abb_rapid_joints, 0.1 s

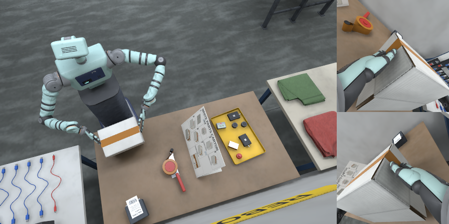R joints 20 44 -20 124 66 -49 118, 474 -97 197, 13 99 -11, 87 -16 -46, 38, tips 55 77 70, 28 123 78, 4 133 81. L joints 53 74 -63 112 133 -11 54, 497 125 197, -7 -99 -11, -89 1 45, 38, tips 57 -77 69, 29 -123 78, 4 -133 81. Torso joints 236. Base. Camera 1105 109 1480, -39 19 -90, 48 88 -2
T_ROB_R: MoveAbsJ [20.2,43.9,-20.1,123.6,65.6,-49.0,118.2], vmax, fine, tool0;
T_ROB_R: g_MoveTo 37.9;
T_ROB_R: Set_thumb [54.9,77.5,69.6];
T_ROB_R: Set_index [28.5,123.2,77.6];
T_ROB_R: Set_middle [4.2,132.8,80.9];
T_ROB_L: MoveAbsJ [53.0,73.6,-63.5,111.6,132.6,-10.6,53.5], vmax, fine, tool0;
T_ROB_L: g_MoveTo 37.8;
T_ROB_L: Set_thumb [57.0,-77.2,69.1];
T_ROB_L: Set_index [29.1,-122.7,77.6];
T_ROB_L: Set_middle [4.2,-132.7,80.8];
Set_torso [236.4];
Set_base [0.0,0.0,0.0];

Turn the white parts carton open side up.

T_ROB_R: MoveAbsJ [27.0,48.0,-20.8,123.8,75.6,-57.1,128.9], vmax, fine, tool0;
T_ROB_R: g_MoveTo 43.8;
T_ROB_R: Set_thumb [57.9,69.5,75.6];
T_ROB_R: Set_index [29.2,122.1,79.2];
T_ROB_R: Set_middle [5.2,131.1,83.3];
T_ROB_L: MoveAbsJ [67.6,77.0,-75.0,111.6,138.1,-16.9,65.2], vmax, fine, tool0;
T_ROB_L: g_MoveTo 43.6;
T_ROB_L: Set_thumb [58.3,-71.2,74.9];
T_ROB_L: Set_index [29.2,-122.3,78.1];
T_ROB_L: Set_middle [5.1,-131.0,82.6];
Set_base [0.0,-0.2,0.0];
